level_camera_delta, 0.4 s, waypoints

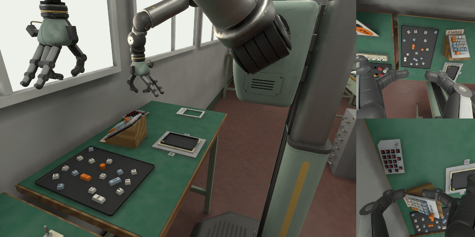R -164 310 964, 4 100 -1, 88 -4 -47, 30, tips 0 -29 131, 23 101 130, 0 19 128, -23 101 130. L -296 148 575, 0 100 0, 38 0 93, 30, tips 0 27 128, 23 -99 132, 0 -21 130, -23 -99 132. Base. Camera 479, 1 41 91, 100 -3 0

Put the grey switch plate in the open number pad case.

R485523503499413498506t500502498i500503499m500507503r500503499 L500500500500500500494t500496500i500496497m500503500r500498498 B500500500
